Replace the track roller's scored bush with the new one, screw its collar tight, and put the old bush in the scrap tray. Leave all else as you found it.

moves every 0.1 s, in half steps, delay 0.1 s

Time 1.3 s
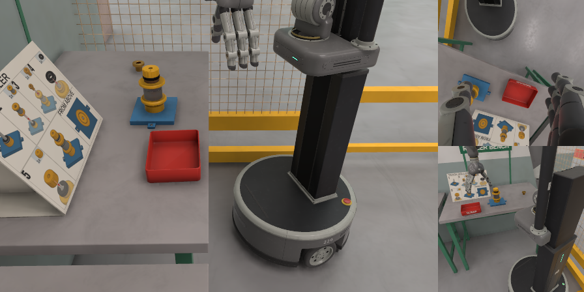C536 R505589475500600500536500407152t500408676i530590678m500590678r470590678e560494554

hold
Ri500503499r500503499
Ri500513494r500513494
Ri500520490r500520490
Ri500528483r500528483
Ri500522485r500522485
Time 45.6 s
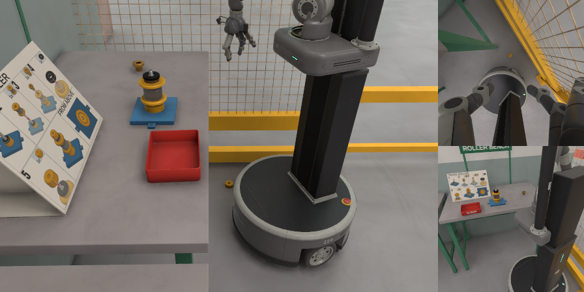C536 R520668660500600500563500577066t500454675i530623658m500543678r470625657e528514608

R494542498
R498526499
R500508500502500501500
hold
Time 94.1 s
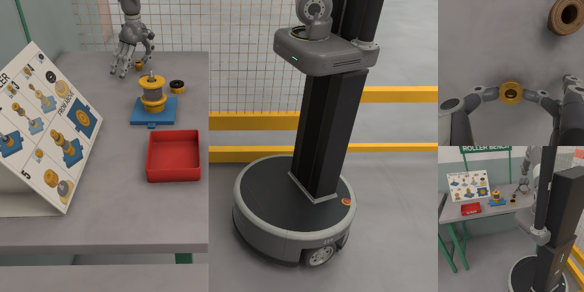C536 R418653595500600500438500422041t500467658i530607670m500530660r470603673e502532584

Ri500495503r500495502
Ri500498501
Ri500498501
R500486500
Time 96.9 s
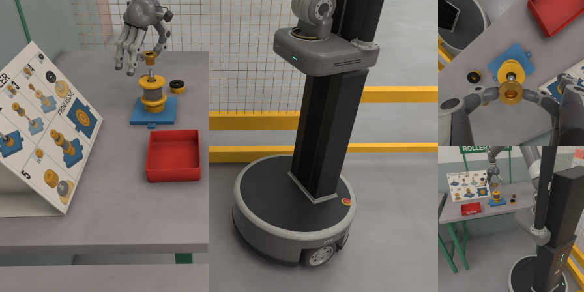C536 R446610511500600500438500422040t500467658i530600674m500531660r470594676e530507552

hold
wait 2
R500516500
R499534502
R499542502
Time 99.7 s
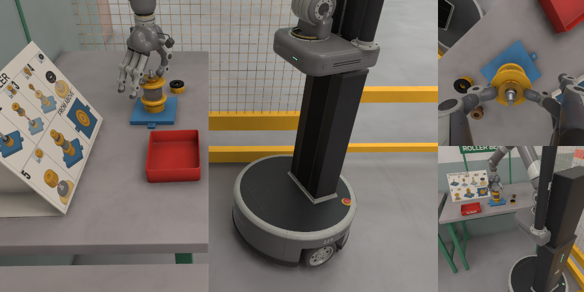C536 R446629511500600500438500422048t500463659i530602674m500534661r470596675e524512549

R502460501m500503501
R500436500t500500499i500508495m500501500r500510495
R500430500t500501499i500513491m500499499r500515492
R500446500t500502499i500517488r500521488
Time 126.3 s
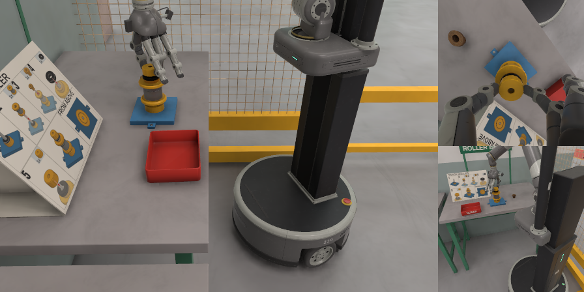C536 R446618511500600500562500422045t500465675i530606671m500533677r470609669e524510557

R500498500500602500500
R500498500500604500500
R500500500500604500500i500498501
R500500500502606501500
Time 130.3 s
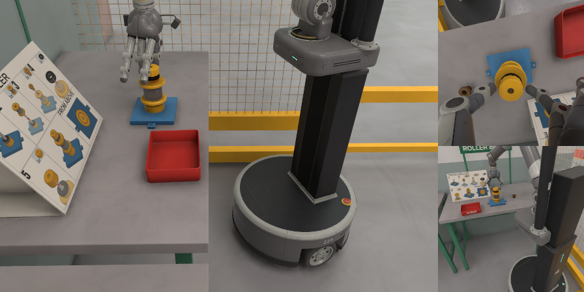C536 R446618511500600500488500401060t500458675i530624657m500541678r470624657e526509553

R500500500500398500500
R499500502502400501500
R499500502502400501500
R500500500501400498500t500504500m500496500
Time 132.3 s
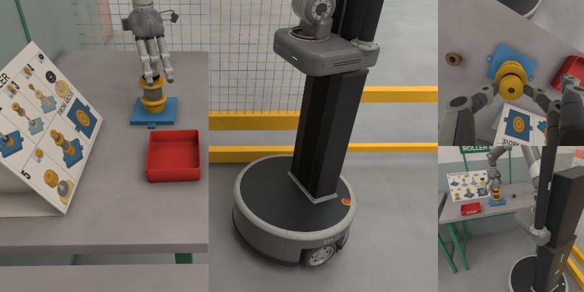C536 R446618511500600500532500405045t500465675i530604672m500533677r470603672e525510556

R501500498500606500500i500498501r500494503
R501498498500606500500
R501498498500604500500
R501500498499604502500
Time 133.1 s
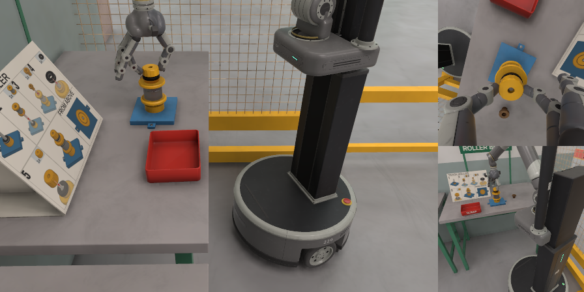C536 R446618511500600500404500473045t500465675i530601674m500533677r470595676e529509546

R498498499500604500500
R498500499500604500500
R498498499502606501500
R498498499502606501500
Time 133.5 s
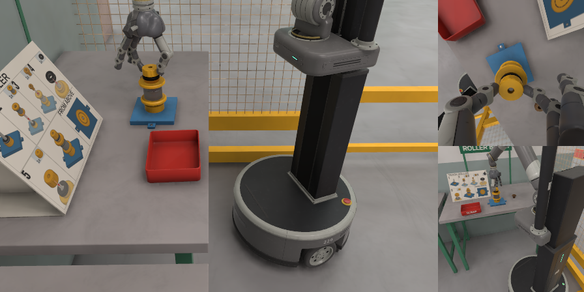C536 R446618511500600500414500551045t500465675i530600674m500533677r470595676e531509541

R498500499499604502500e515506469
R498498499499604502500
R498498499500604500500
R498500499500606500500t500515496i500499500m500477493
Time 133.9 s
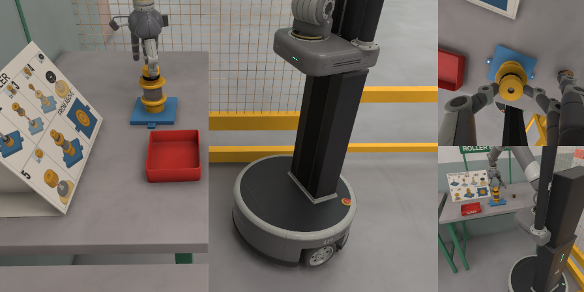C536 R447618511500600500478500598045t500465675i530600674m500533677r470595676e534511535

R497498500502608501500t500503499i500499500m500494499
R499498502502588501500t500499500i500501500m500501500
R499500502500506500500t500498500i500501500m500502500
R499500502500426500500t500496500m500502500
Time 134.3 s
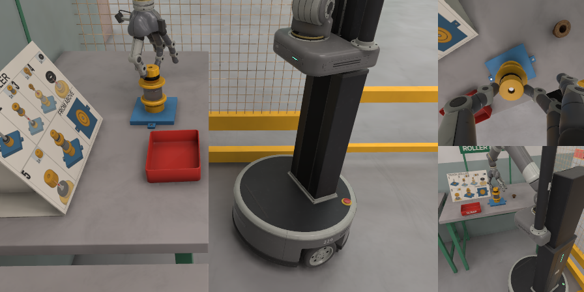C536 R446618511500600500553500585048t500464675i530600674m500535678r470595676e537513528

R499500502500396500500t500494500i500502498m500504500r500504498
R503500500500392500500t500494500i500512492m500504500r500515492
R501500498500394500500i500515491m500504500r500517491
R500500500500396500500i500516489r500516490
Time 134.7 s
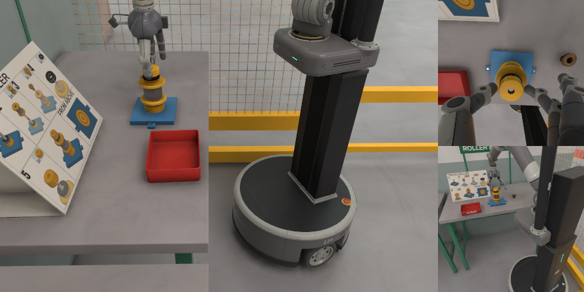C536 R446618511500600500487500599056t500459675i530603672m500539678r470600674e535511534

R500500500500394500500i500513490r500514490
R502498501501394498500i500509492r500512491
R500498500501396498500i500506495r500509493
R499500502498396499500i500504497r500505496
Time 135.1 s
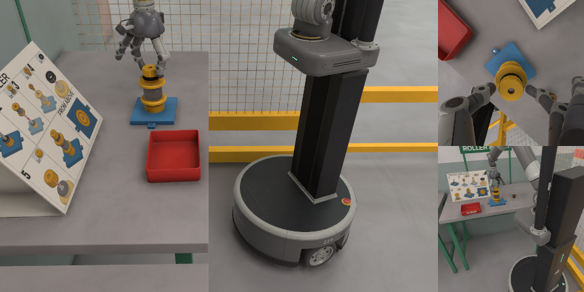C536 R446618511500600501419499559060t500457675i530621660m500541678r470619661e532510540

R500502500498396499500
R502500501500396500500
R500498500500396500500
R500500500500396500500
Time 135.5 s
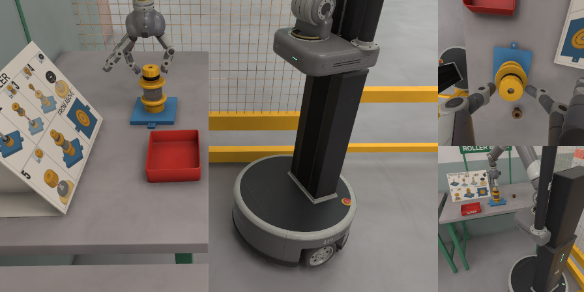C536 R446618511500600500402500481061t500457675i530625657m500541678r470624657e530509545

R499500502500396500500
R499500502500396500500
R500500500500396500500
R500500500500394500500
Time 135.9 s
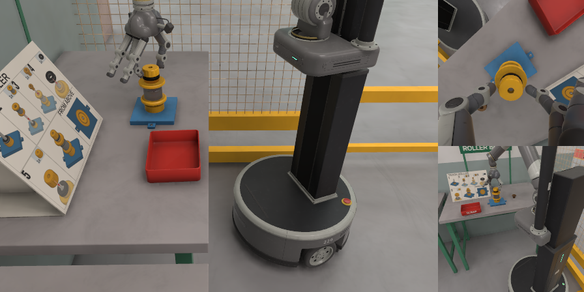C536 R446618511500600500446500416061t500457675i530625657m500541678r470624657e528509550

R500500500500394500500
R500500500500396500500
R500500500502400501500
R500500500502400501500
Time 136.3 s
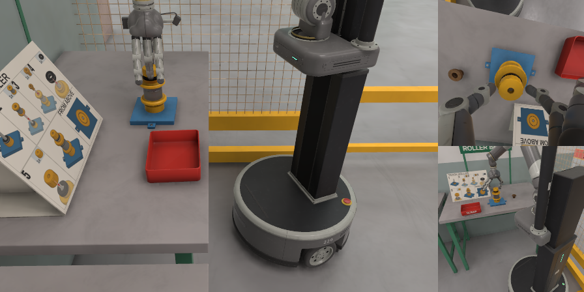C536 R446618511500600500524500403061t500457675i530625657m500541678r470624657e525509555

R500500500501400498500
R499500502501400498500t500502500m500498500
R499500502500400500500t500510500m500489500
R502500501500402500500t500504500i500499501m500494499r500499501
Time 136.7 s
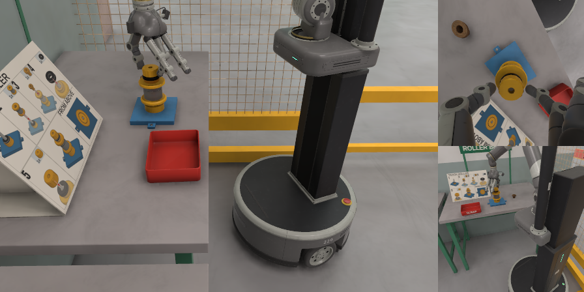C536 R446618511500600500586500448060t500457675i530625657m500540678r470624657e523510560

R500500500500424500500i500499500m500498500r500500499
R498500499500464500500t500500501
Rt500509498i500499501m500486497r500498502
Rt500518496i500498502m500472492r500496504
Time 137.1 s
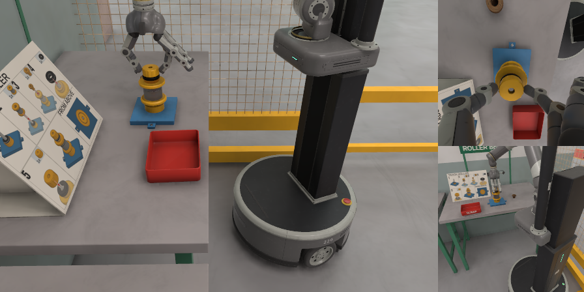C536 R446618511500600500600500500052t500461675i530621660m500536678r470623657e521511563

Rt500523493i500495504m500464487r500493506
R499500502500524500500i500492506r500492506
R500500500500566500500t500523493i500491507m500465487r500492506
R500500500500594500500i500492506r500492506
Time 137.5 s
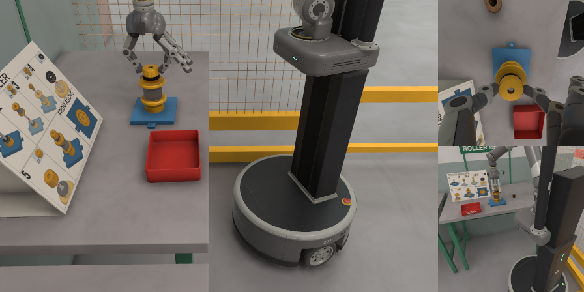C536 R446618511500600500600500493045t500465675i530616664m500533677r470618663e522511562

R500498500500600500500i500493505r500492505
R500498500500600500500i500497502r500492505
R500500500500602500500i500499501r500492505
R500500500500600500500r500492505
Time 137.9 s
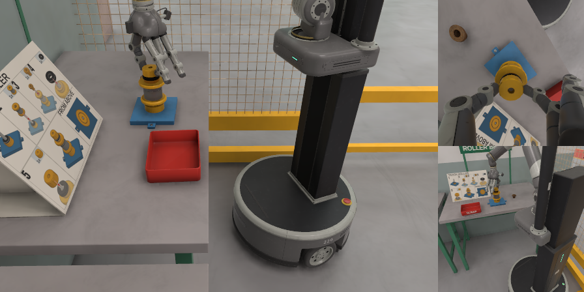C536 R446618511500600500569500427045t500465675i530608670m500533677r470608669e524510558

R500498500500602500500r500492505
R500500500500604500500r500493503
R500500500502604501500
R500498500502604501500
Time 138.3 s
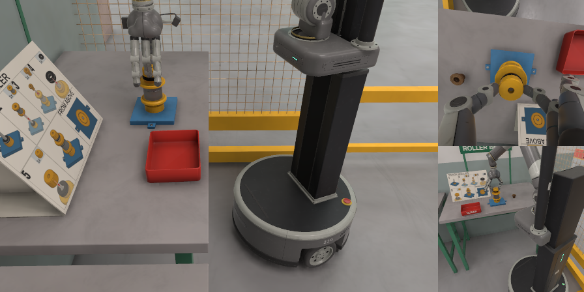C536 R446618511500600500496500400045t500465675i530607671m500533677r470599675e526510554

R500498500499606502500m500465487r500498501
R500500500499606502500
R500500500500604500500
R500498500500604500500
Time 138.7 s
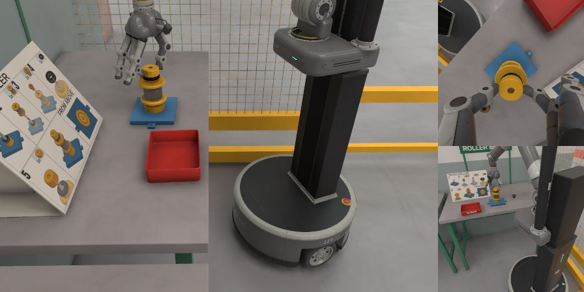C536 R446619511500600500425500434045t500465675i530607671m500533677r470596676e528509549

R500498500500604500500
R500500500500606500500
R500500500500606500500
R500498500500604500500
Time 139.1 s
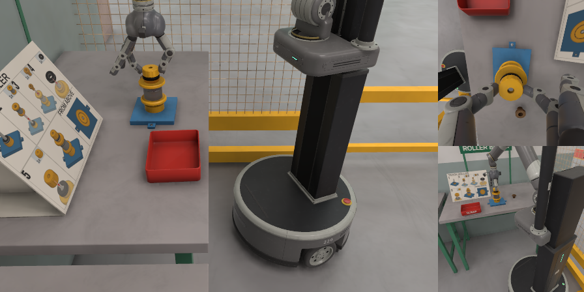C536 R446619511500600500400500510045t500465675i530607671m500533677r470595676e530509544

R500498500500604500500
R500500500500604500500
R500500500500606500500
R498498499500606500500
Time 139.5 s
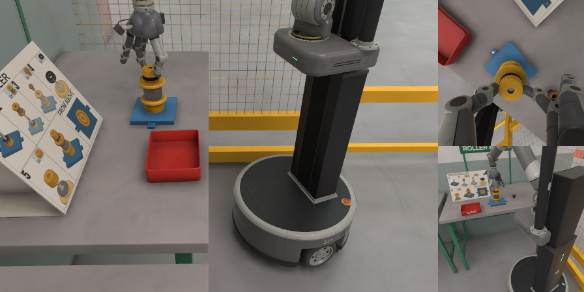C536 R446619511500600500438500579045t500465675i530607671m500533677r470595676e533510538

R498498499502604501500
R500500500502604501500t500517496i500501499m500473492
R500500500500608500500t500506499i500501500m500490498
R500498500500598500500t500499500m500501500
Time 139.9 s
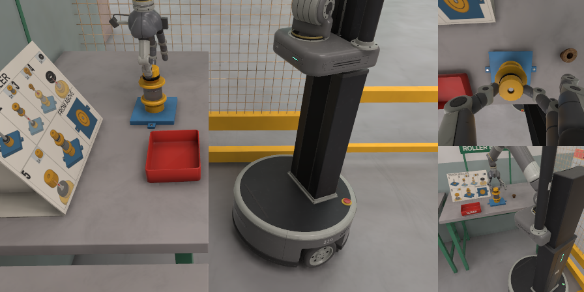C536 R446619511500600500515500599045t500465675i530606672m500533677r470595676e535512532

R500500500500524500500t500498500i500501499m500502500
R500500500500438500500t500497500m500503500
R497500503500398500500t500496500i500498501m500503500
R499500502500392500500t500494500i500509494m500505500r500514492
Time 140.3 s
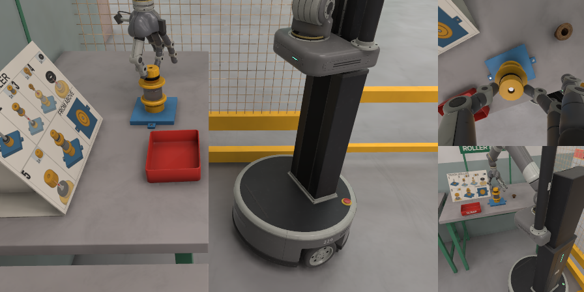C536 R446619511500600500533500594050t500462675i530606671m500536678r470595676e535512531

R501500498500394500500i500514490r500520489
R503500500500394500500r500522486
R502500501500394500500i500509493r500517488
R499498502500396500500i500507494r500511492
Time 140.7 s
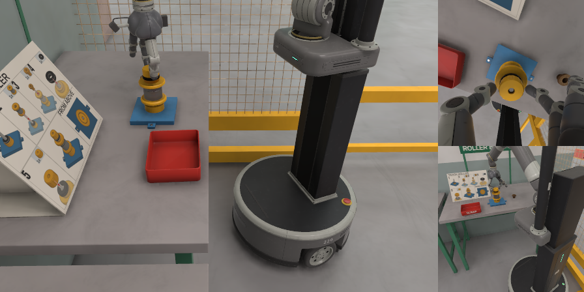C536 R446619511500600500453500588060t500457675i530617664m500540678r470613666e533510537

R500498500500396500500
R500500500498396499500i500503497r500503498
R500500500498396499500
R499500502500396500500i500502498
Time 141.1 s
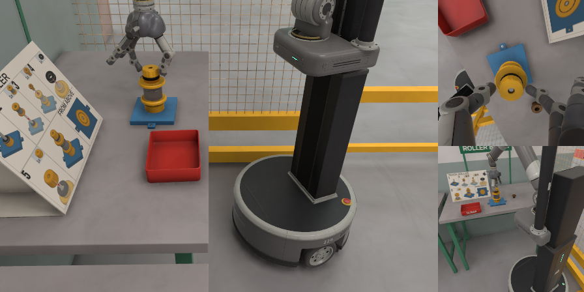C536 R446619511500600500403500526061t500457675i530623659m500541678r470623658e531509543

R500500500500396500500i500504496
R500500500500394500500
R499500502500396500500i500504496
R500500500500396500500
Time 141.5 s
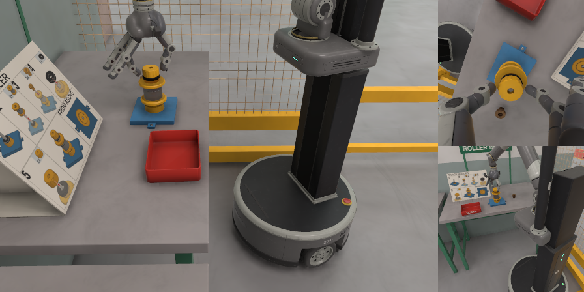C536 R446619511500600500415500447061t500457675i530622659m500541678r470624657e529509548

R500498500500396500500i500504496
R500500500502396501500
R500500500502396501500
R500500500501396498500
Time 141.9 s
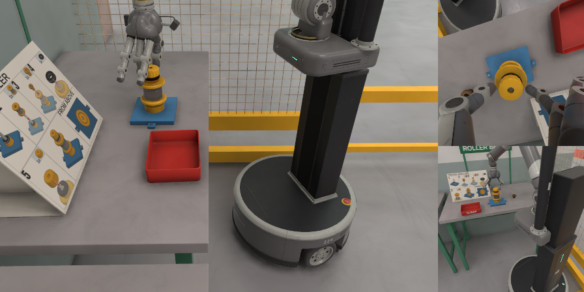C536 R446619511499600500480500402061t500457675i530622659m500541678r470624657e526509553

R499500502501396498500
R499500502500396500500
R502500501500396500500
R503500500500398500500t500501500i500503497m500499500
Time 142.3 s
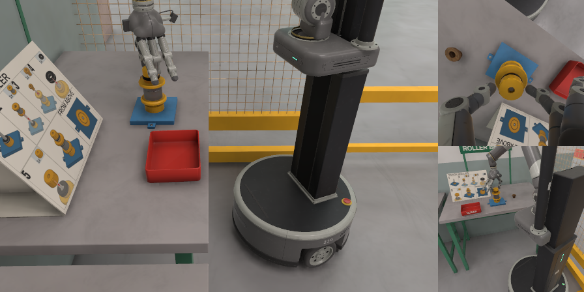C536 R446619511500600500557500418061t500457675i530622659m500541678r470624657e524510558

R500500500500400500500t500510500m500490500
R500500500500400500500t500511500m500488500
R500500500500420500500t500511500
R500500500500462500500t500503499i500503498m500494498r500499501
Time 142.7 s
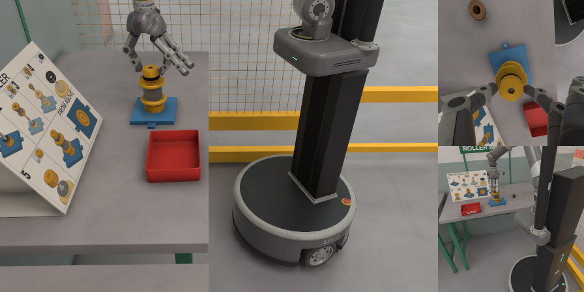C536 R446618511500600500598500483049t500463676i530621660m500535678r470624657e522511562

Rt500511497i500499500m500481494r500493505
R500500500500500500500t500519494i500495504m500468488r500493506
R498500499t500521494i500492506m500467488r500492506
Rt500523493i500492506m500465487r500492506
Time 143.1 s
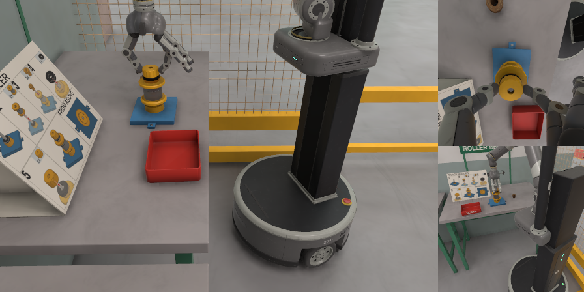C536 R446619511500600500600500500045t500464675i530620661m500533678r470619661e521511563

R498498499500520500500i500492506r500492506
R500500500500562500500i500492505r500492505
R500500500500594500500i500492505r500492505
R500498500500604500500i500492505r500492505
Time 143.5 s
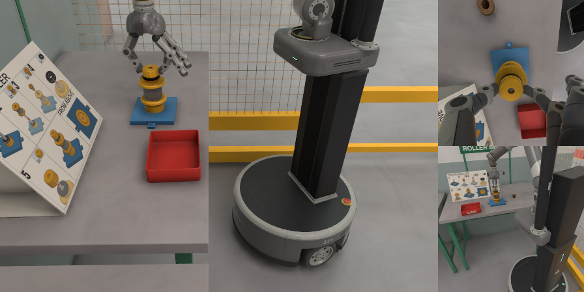C536 R446619511500600500598500478044t500465675i530610668m500533678r470610668e522511562

R500498500500604500500i500492505r500492505
R500500500500604500500i500492504r500492504
R500500500500604500500
R500498500500604500500i500496502r500495502
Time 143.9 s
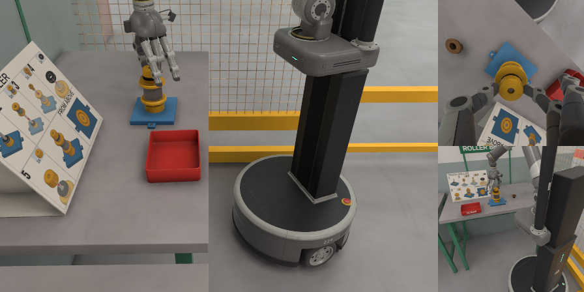C536 R446619511500600500552500415044t500465675i530601674m500533678r470601674e524510557

R500500500500604500500i500496502r500496502
R500500500500602500500
R500498500500604500500
R500498500500604500500
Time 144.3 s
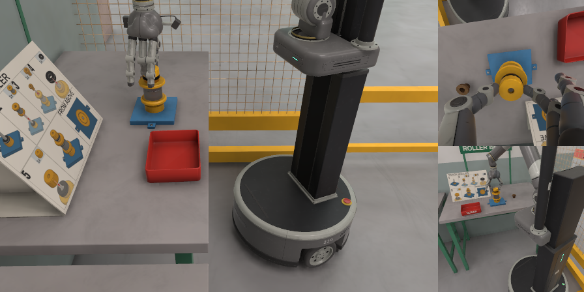C536 R446619511500600500475500403044t500465675i530595676m500533678r470595676e526509553

R500500500499602502500
R500500500499602502500
R500498500500604500500
R500500500500604500500
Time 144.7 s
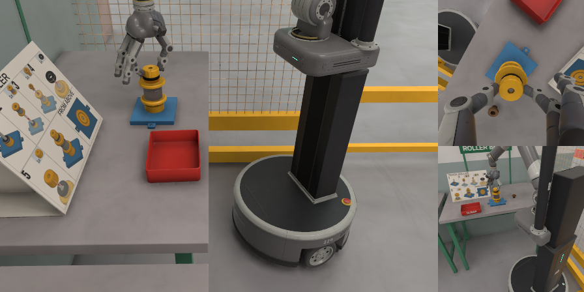C536 R446619511500600500413500451044t500465675i530595677m500533678r470594676e529509548

R500500500500604500500
R500498500500602500500
R500500500500602500500
R500500500500604500500
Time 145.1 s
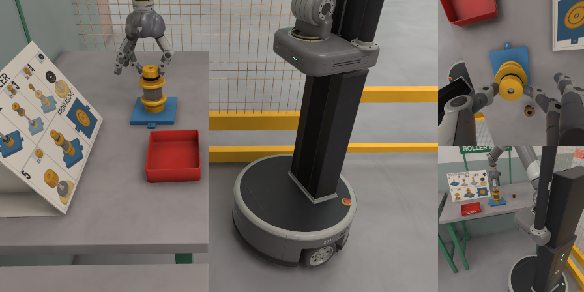C536 R446619511500600500404500529044t500465675i530595677m500533678r470594676e531510543

R500498500500600500500
R500498500502590501500
R500500500502582501500
R500500500500578500500
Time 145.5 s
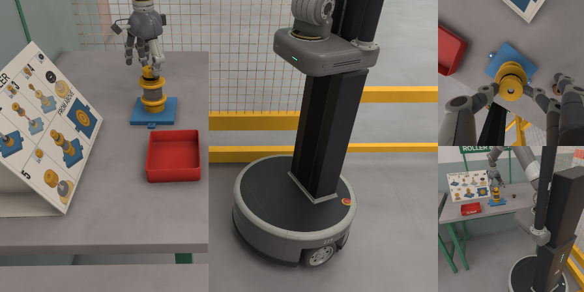C536 R446619511500600500450500587044t500465675i530595677m500533678r470594676e533510538

R500498500500576500500
R500498500500572500500
R500500500500568500500
R500500500500566500500
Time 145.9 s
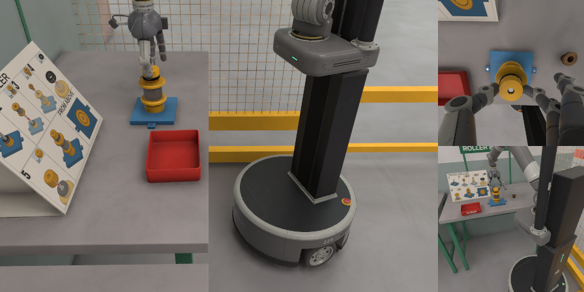C536 R446619511500600500506500600044t500465675i530595677m500533678r470594676e534511533

R500498500502564501500
R500498500502562501500
R500500500500558500500
R500500500498556499500
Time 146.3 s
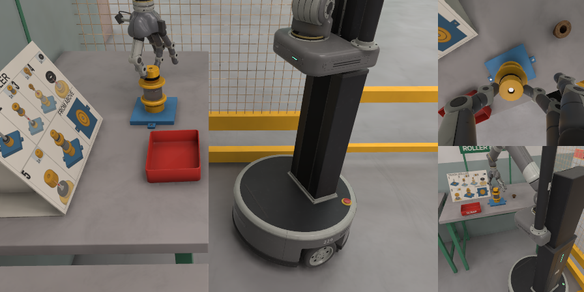C536 R446619511500600500551500586045t500465675i530595677m500533678r470594676e536512529

R505500497498548499500
R505500494500532500500
R503500497500520500500
R503500497500518500500
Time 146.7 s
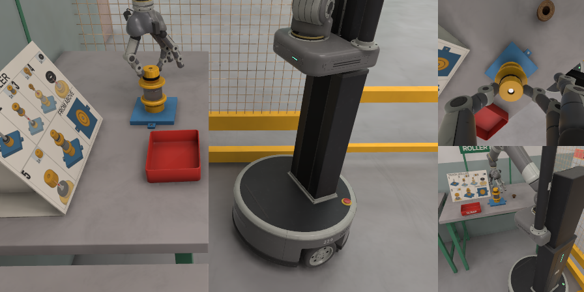C536 R446619511500600500576500565044t500465675i530595677m500533678r470594676e537514526

R503500497500518500500
R501500498500516500500
R501500498500514500500
hold
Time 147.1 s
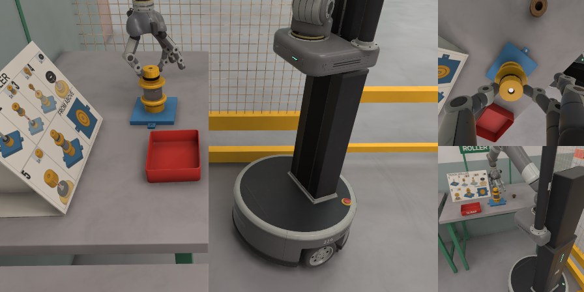C536 R446619511500600500582500557045t500465675i530595677m500533678r470594676e537514525

hold
Rt500518495m500471491
Rt500507499m500489498
Rt500499500m500501500
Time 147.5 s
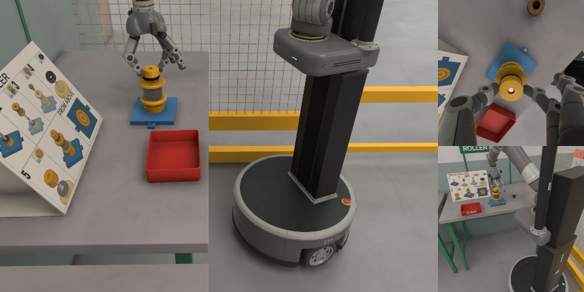C536 R446619511500600501584500554045t500465675i530595677m500533678r470594676e537514525

Rt500498500m500502500
Rt500497500m500503500
Rt500496500m500503500
Rt500495500i500514493m500504500r500514493
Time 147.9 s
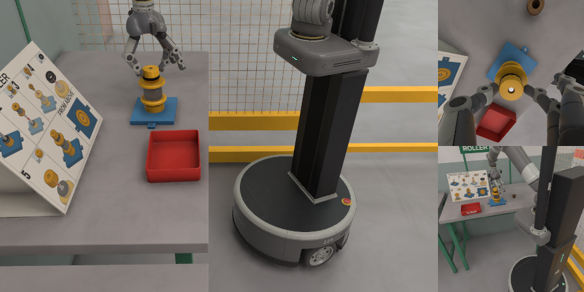C536 R446619511500600500585500553051t500462676i530595677m500536678r470594676e538514525

Ri500519490r500517491
Ri500518489r500517490
Ri500512491r500515490
Ri500510492r500514490
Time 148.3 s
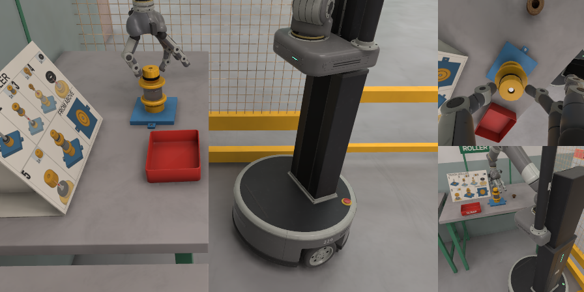C536 R446619511500600500585500553058t500458676i530613667m500540678r470611667e538514525

Ri500510492r500510492
Ri500508494r500506495
hold
hold
R500472500t500498500m500502500
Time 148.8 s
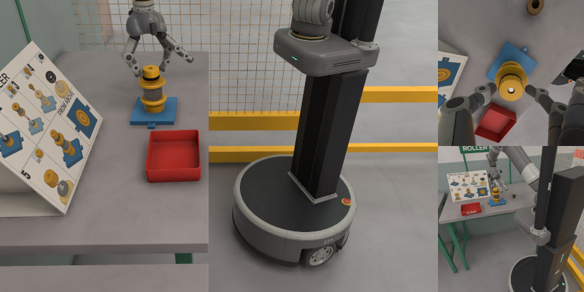C536 R446619511500600500585500553059t500458676i530624657m500540678r470624657e538514525

R498446509500496500500i500502498
R490456541500488500500r500501499
R480486574500480500500
R473518592498476499500
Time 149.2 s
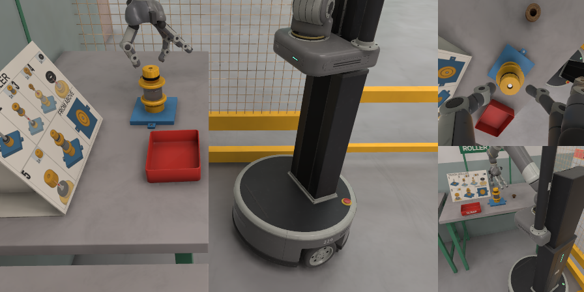C536 R445611514499600501583500556061t500457675i530623659m500541678r470624658e539512528

R474540595498474499500
R476554592500476500500
R474558588500476500500
R477560587502476501500
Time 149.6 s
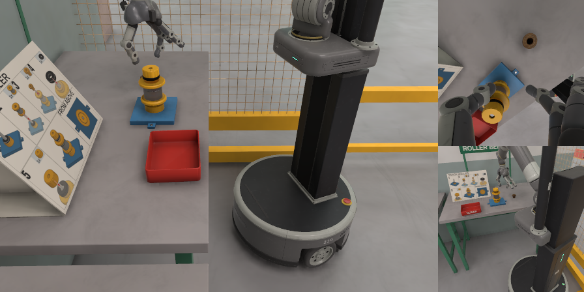C536 R440619535500600500570500571062t500456675i530623659m500541678r470623658e531512535

R477562585500474503500
R478564580499474502500
R480564572500476500500
R485556553502482501500
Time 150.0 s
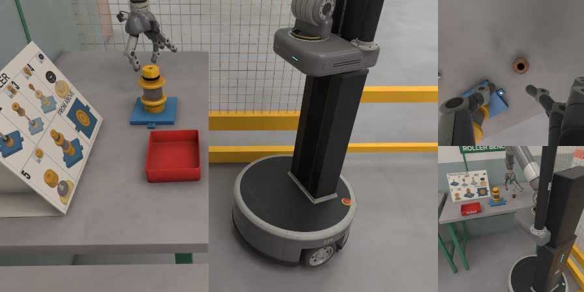C536 R434633553500600500555500584062t500456675i530623659m500541678r470623658e521517542

R493542531500488503500
R497522513
R499508504500498500500
hold
